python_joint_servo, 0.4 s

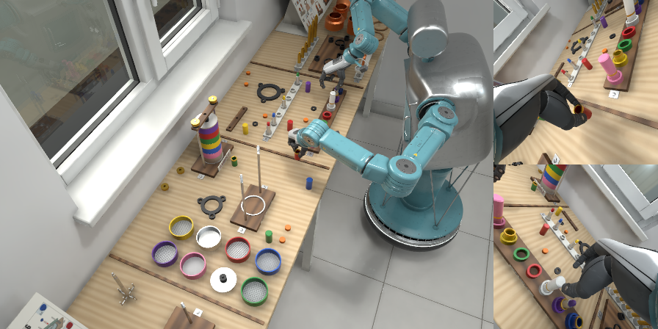R joints 140 21 -98 123 80 -85 104, 486 -29 129, 0 0 -100, 100 0 0, 25, tips 15 19 124, 15 75 125, 6 44 74. L joints 123 67 -98 99 109 -59 -21, 586 295 79, 0 0 -100, -64 77 0, 7, tips 15 -31 124, 15 -63 125, 6 -43 71. Torso joints 108. Base. Camera 541 1281 1177, 15 -63 -76, -98 -17 -5
right.servo_j([2.448, 0.358, -1.703, 2.148, 1.390, -1.490, 1.807])
right.gripper.move(0.025)
right.move_thumb(0.015, 0.019, 0.124)
right.move_index(0.015, 0.075, 0.125)
right.move_middle(0.006, 0.044, 0.074)
left.servo_j([2.155, 1.173, -1.713, 1.733, 1.899, -1.024, -0.373])
left.gripper.move(0.007)
left.move_thumb(0.015, -0.031, 0.124)
left.move_index(0.015, -0.063, 0.125)
left.move_middle(0.006, -0.043, 0.071)
torso.move(0.108)
base.move(0.000, 0.000, 0.000)

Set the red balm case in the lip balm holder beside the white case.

right.servo_j([2.453, 0.463, -1.726, 2.009, 1.398, -1.427, 1.562])
right.move_index(0.015, 0.074, 0.125)
right.move_middle(0.006, 0.044, 0.075)
left.servo_j([2.219, 0.923, -1.755, 1.715, 1.832, -0.962, -0.117])
left.gripper.move(0.000)
left.move_thumb(0.016, -0.047, 0.119)
left.move_index(0.017, -0.047, 0.120)
left.move_middle(0.006, -0.044, 0.067)
